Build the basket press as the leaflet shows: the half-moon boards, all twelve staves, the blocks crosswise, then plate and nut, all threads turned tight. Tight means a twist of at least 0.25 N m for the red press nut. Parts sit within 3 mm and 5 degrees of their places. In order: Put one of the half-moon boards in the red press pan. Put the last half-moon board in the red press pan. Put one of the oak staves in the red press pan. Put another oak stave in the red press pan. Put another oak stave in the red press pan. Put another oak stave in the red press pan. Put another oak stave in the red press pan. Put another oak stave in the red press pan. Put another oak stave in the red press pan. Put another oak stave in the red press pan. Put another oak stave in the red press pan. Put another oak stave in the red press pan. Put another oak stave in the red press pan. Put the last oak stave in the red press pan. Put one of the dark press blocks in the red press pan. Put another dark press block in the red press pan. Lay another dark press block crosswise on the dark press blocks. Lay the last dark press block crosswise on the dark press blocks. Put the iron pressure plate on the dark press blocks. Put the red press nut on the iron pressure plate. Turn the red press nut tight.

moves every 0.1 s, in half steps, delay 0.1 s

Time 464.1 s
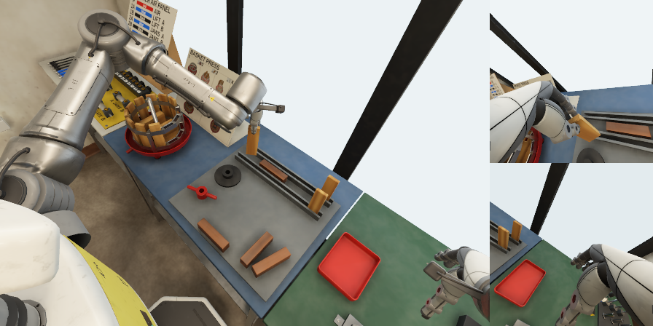C551 R593621276500600500572500570104t509490633i525612635m507613635r489613631e569575171 L509634399501600500490500400007t516463634i525439636m506439635r489454560e421565391

L394478539500466502500t500484495e432484498
L394478539500466502500t500484495m500507497e428490499
L394478539500466502500t500484495e430492496
L394478541500466502500t500484494e431492492
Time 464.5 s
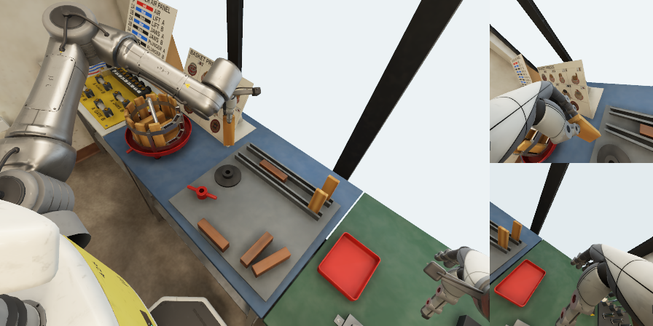C551 R593621276500600500572500570104t509490633i525612635m507613635r489613631e569575171 L488629407501600500515500401007t516463634i525440636m507439635r489454560e404562391

L394478541498466502500t500484495
L394478539500466502500t500484495
L396478537500466502500t500484495
L396478539500464502500t500484495
